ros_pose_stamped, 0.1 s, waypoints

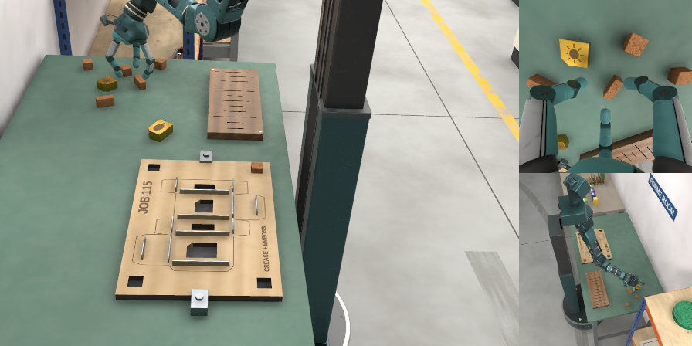R 397 -284 56, 0 0 -100, -90 -45 0, 63, tips 0 -40 152, 35 20 153, -34 20 153. Base. Camera 170 1274 853, -7 -80 -59, -100 5 6
pose: {position: {x: 0.3967, y: -0.2839, z: 0.0558}, orientation: {x: 0.850, y: -0.526, z: -0.001, w: 0.001}}
gripper: {position: 0.0630}
thumb: {thumb_x: 0.0000, thumb_y: -0.0398, thumb_z: 0.1523}
index: {index_x: 0.0345, index_y: 0.0199, index_z: 0.1527}
middle: {middle_x: -0.0344, middle_y: 0.0198, middle_z: 0.1526}
base: {forward: 0.0000, left: 0.0000, turn_left: 0.000}

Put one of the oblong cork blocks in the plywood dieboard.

pose: {position: {x: 0.3966, y: -0.2835, z: 0.0448}, orientation: {x: 0.853, y: -0.521, z: 0.003, w: 0.000}}
gripper: {position: 0.0634}
thumb: {thumb_x: 0.0000, thumb_y: -0.0403, thumb_z: 0.1521}
index: {index_x: 0.0347, index_y: 0.0203, index_z: 0.1528}
middle: {middle_x: -0.0344, middle_y: 0.0201, middle_z: 0.1525}
base: {forward: -0.0001, left: 0.0000, turn_left: 0.000}
